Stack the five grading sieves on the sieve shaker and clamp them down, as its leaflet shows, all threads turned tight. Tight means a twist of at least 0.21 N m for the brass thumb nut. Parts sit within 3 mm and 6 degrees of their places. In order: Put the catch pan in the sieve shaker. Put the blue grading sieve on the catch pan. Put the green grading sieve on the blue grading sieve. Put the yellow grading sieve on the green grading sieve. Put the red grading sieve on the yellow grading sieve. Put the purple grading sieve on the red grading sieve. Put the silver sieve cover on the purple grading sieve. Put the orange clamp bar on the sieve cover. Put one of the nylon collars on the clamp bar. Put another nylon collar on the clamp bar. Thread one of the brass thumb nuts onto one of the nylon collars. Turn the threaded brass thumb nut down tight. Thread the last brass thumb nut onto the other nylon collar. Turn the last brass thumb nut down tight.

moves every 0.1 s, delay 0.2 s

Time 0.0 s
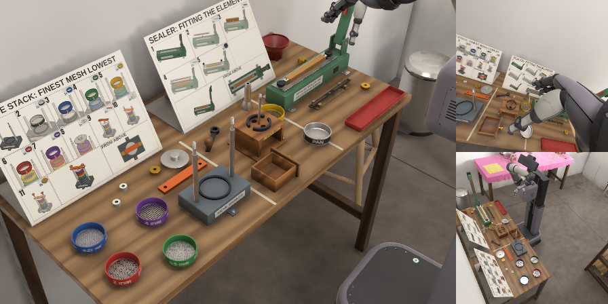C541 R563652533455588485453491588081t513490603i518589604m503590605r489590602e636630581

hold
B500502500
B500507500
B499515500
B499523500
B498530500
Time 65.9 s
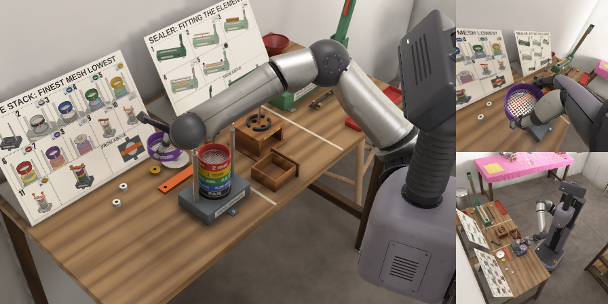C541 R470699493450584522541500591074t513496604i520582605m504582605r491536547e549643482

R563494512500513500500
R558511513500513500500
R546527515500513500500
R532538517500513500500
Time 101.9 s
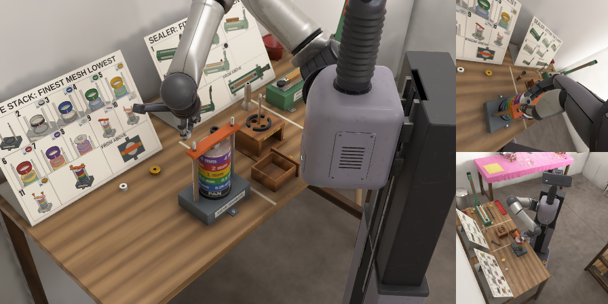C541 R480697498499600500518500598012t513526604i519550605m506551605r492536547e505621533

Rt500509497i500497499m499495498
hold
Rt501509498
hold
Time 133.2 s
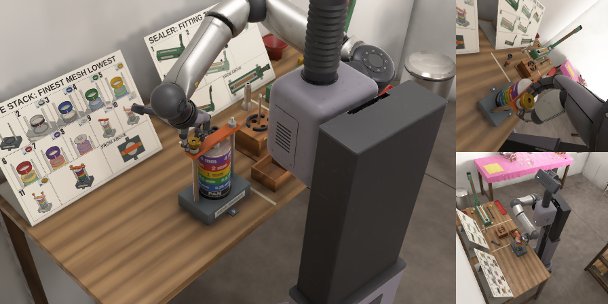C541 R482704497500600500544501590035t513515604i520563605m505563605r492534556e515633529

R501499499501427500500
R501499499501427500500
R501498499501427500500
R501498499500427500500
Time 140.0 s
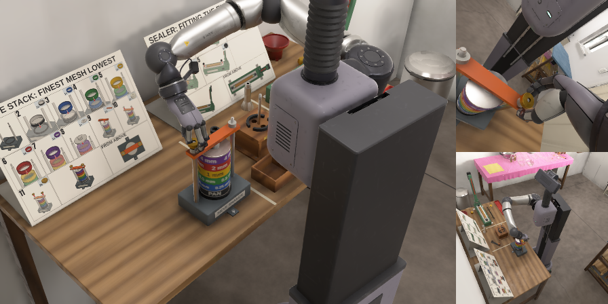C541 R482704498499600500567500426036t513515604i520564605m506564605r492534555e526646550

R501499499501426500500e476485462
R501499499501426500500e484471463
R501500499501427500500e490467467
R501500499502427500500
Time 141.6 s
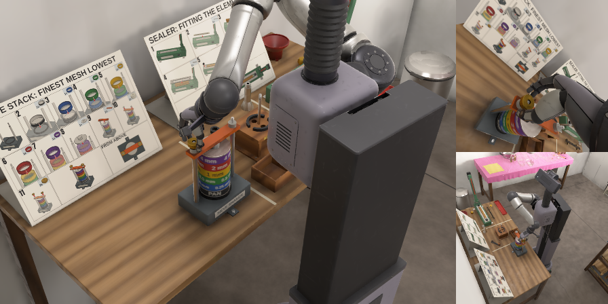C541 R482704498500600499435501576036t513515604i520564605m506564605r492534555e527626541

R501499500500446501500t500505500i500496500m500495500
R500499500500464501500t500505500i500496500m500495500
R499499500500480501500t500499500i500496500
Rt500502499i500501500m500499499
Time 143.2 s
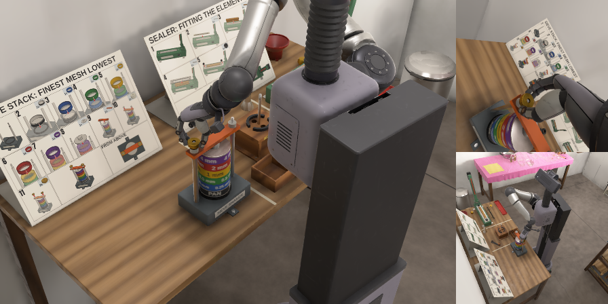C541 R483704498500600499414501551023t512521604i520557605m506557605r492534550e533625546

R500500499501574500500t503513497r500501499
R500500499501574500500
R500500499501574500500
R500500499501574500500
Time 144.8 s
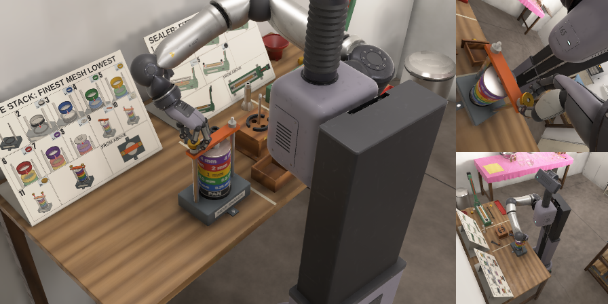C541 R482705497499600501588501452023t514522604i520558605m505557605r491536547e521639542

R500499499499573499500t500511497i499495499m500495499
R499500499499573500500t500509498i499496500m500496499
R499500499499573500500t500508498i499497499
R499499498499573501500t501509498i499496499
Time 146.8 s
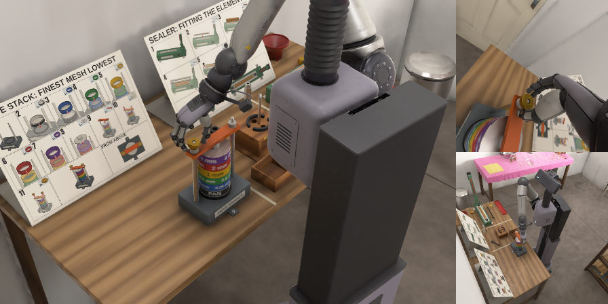C541 R483704497500600500408500460035t513515605i519563606m505563605r492534553e544602526

R499500505500434500500
R499500506500430501500
R500500503500428500500
R500500500499427500500i501501500
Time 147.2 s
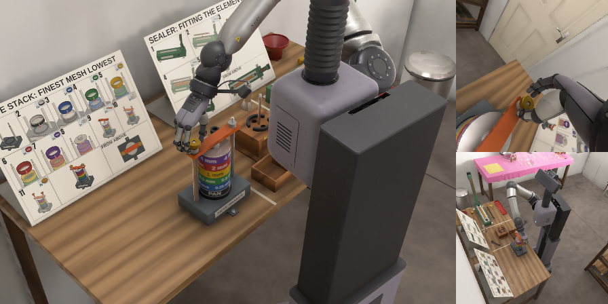C541 R483704496501600500436501423036t513515605i519563606m505563605r492534555e546622552

R500500499499427500500
R500499499499427499500
R501499499500427499500
R501499498500426499500
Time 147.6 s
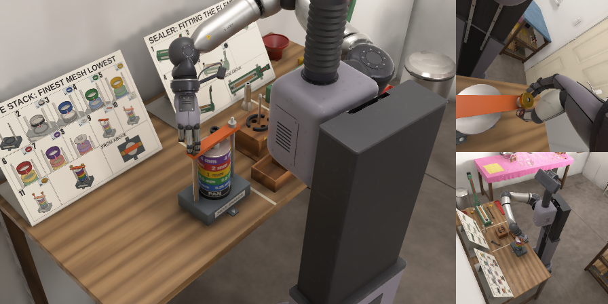C541 R482705498500600501516501401036t513515605i520564606m505563605r492534555e536642557

R501499498500426499500
R501499498500426499500
R500499498501427499500
R500499499501427500500e477485463
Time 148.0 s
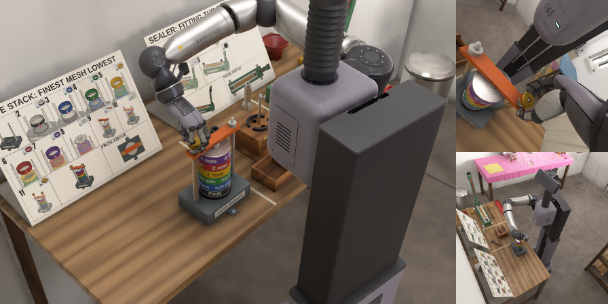C541 R482705498499600500580500441036t513515605i520564606m505563605r492534555e523647547

R500499499501427500500e484473464
R501499499501427500500e490468468
R501499499501427500500
R501499500501427500500e501471482
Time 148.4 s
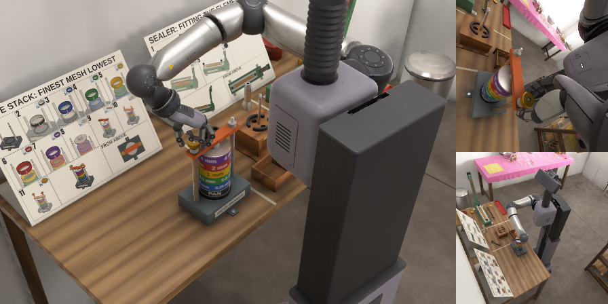C541 R482705497499600499599501514036t513515605i520564606m505563605r492534555e515644536

R501499500501427499500e506470487
R501500500501427499500
R501500500501427499500
R501499500501427500500
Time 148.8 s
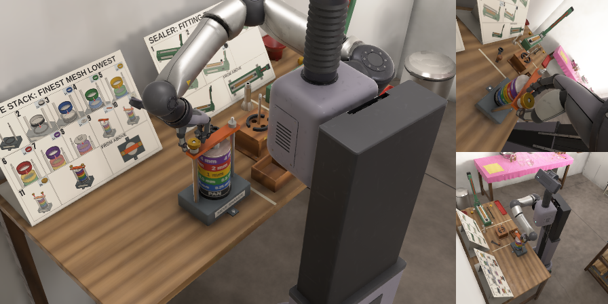C541 R482705497499600499561501579036t513515605i520564606m505563605r492534555e514635530

R500499500501427500500
R501499499501427500500
R501499499500427500500
R501499499500427500500
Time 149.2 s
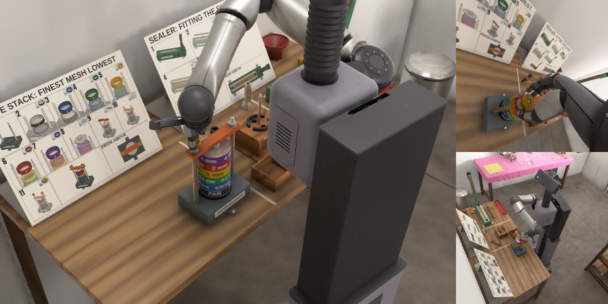C541 R482705498500600500488500599036t513515605i520564606m505563605r492534555e519629532

R501499499500427500500
R501499499501428500500t500505500i500494500m501496500
R501499499501435501500
R501499499500446501500t500505500i500493500m500496501
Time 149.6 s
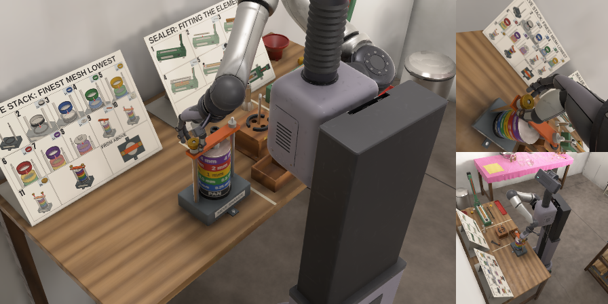C541 R482705498500600499422501563036t513515605i520564606m505563605r492534555e530626544

R500499500500464501500t500505500m500496501
R500499500500480501500t500502500m500499500
Rt500507498i499496498m500498498r500500499
R499500500500497500500t499512497i499493498m500496498r500500497
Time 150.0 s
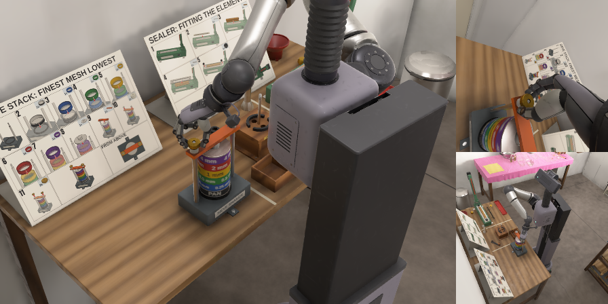C541 R483704497500600500400500506026t513520605i520557606m505559606r492534555e543626553

Rt499513496m500495498
Rt499514496i499492498m500494498
Rr500500498
R499499500500502500500r500500498
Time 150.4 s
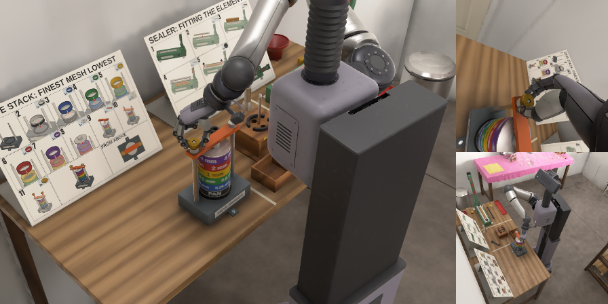C541 R483705497500600500400500498023t514521604i520556605m505557605r492534553e544627554

R499499500500513500500r500500498
R499500500500527500500r500500498e481500489
R499500500500545500500
R499500500500558500500m499495499r500501498
R499500501500567500500
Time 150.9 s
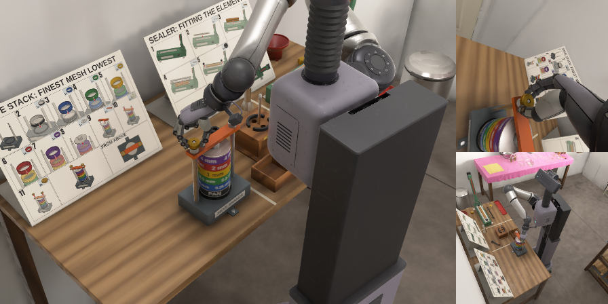C541 R483705497500600500400500508023t514521604i521556605m506557604r492534550e542626553

R499500501500571500500
R500499501501573500500
R501499500501573500500r500501499
R501500500501573500500
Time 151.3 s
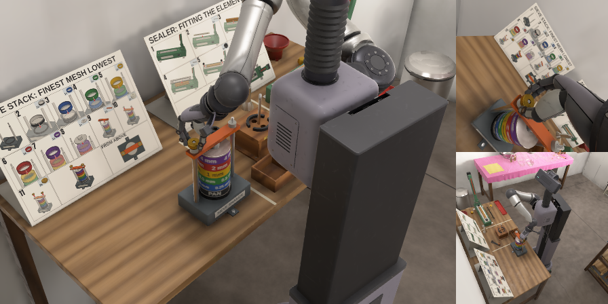C541 R482705497500600499419501559023t512521604i520555605m505557605r492535548e529626543

R501500500501573500500
R501500499501573500500
R502500499501573500500
R502500499500572500500
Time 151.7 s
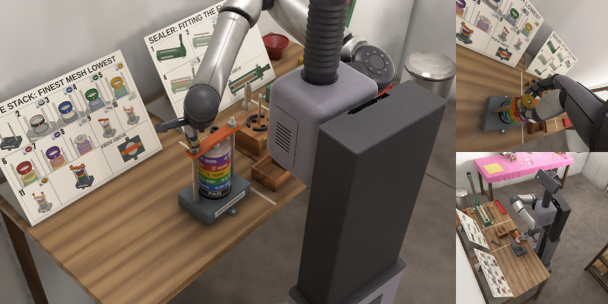C541 R482705498500600499494501600023t512521604i520555605m505557605r492536547e519629532

R501499499500572500500t503514497r500501500
R501500498500572500500
R501500498500573500500
R501500498500573500500
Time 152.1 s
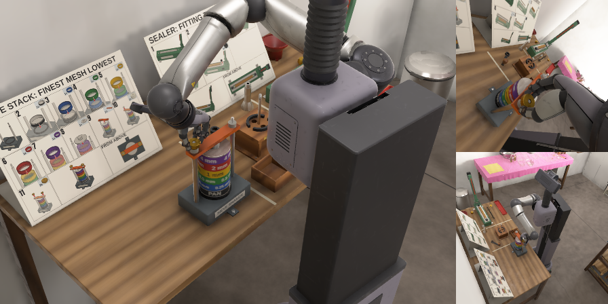C541 R482705498500600500565500576023t512521604i521555605m505558605r492536547e514634529

R500500498500573500500
R500500498500573500500
R500500498500573500500t501512497e523511539
R500500498499573500500
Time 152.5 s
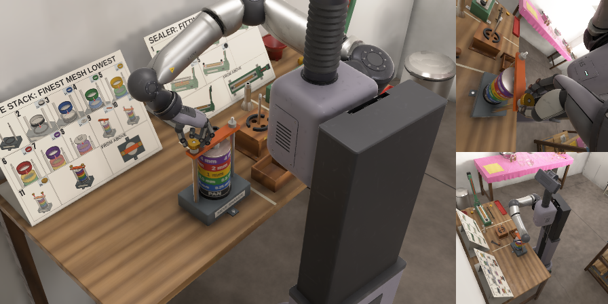C541 R482705498499600500600501508023t514522604i521556605m505558605r492536547e515637533

R499500498499573500500e536512546
R499500498499573500500
R499500498499574500500e547505542
R499500499499574500500
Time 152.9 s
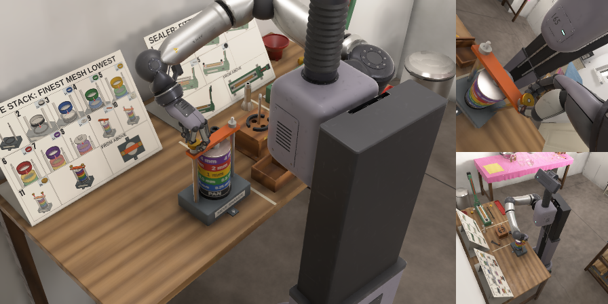C541 R483705498499600501577501436023t514522604i521556605m505558605r492536547e523640545

R499500499499574500500
R499499499499573500500t499512497
R498499498499573500500
R498499498499572501500
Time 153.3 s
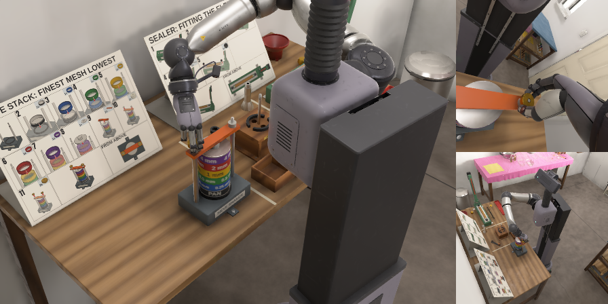C541 R483705498500600501510501400023t514522604i521556605m505558605r492536547e537638556

R498499497499571501500t500509498i499494499m500497499
R498499499499564501500t500504500i500499500m500499500
R498499500499555501500t501500500i500502500m500501500
R499500502500537502500t502500500i500504500m500503500
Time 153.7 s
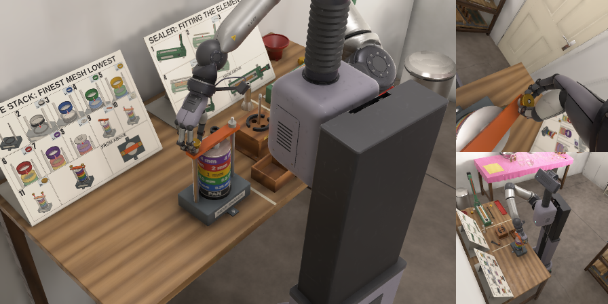C541 R483705497501600501438501421023t513520605i521555605m505557605r492536547e546618549

R499500502500521501500t502499499i500505500m500504500
R499500502500509501500t502498499i500505500m500505500
Rt501496499i500505500r500498503
Rt500497500r500499504
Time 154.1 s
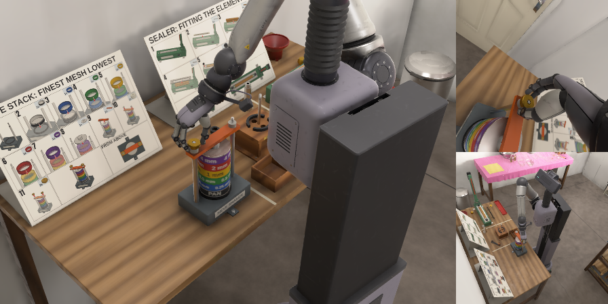C541 R483705497500600500409500458028t513518605i521558605m505560605r492536547e544602526

R500500499r500499504
Rt499500500i499501500r500499505
R500500499500498500500
R500500499500486500500r500499503
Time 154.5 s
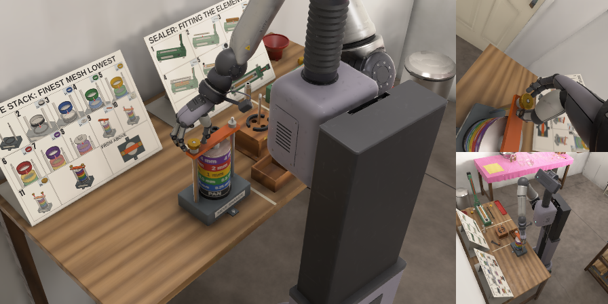C541 R482705497500600500408500461036t514514604i521563605m505563605r492535551e544601524

R500500499500471500500
R500500499500453499500r500500501
R499500502501439500500e506588596
R499500505501431500500
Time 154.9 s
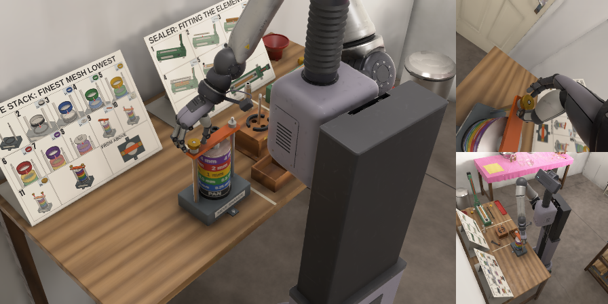C541 R483705496500600500413500451036t513515604i520563605m505563605r492534555e544604531

R499500506500427501500
R499500503499425500500
R500500501499423500500
R501500499499422499500
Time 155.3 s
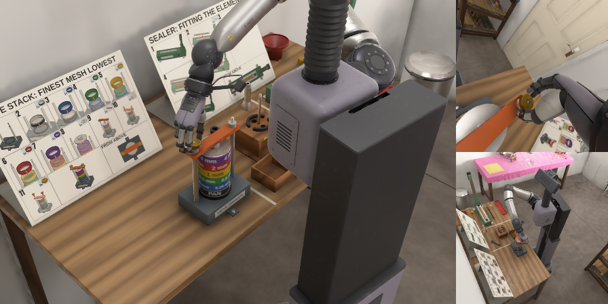C541 R482705497500600501463501407036t513515604i520563605m505563605r492534555e544630556

R501499499499422499500
R501499498499422499500
R500499498500423499500
R500499498501423499500
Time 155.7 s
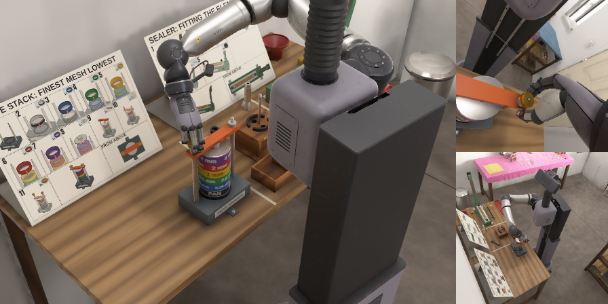C541 R482705498499600501542501409036t513515604i520563605m505563605r492534555e531645554

R500499498501423499500
R501499498501423499500e473488460
R501499499501422500500e480477462
R501499499502422500500e488467465
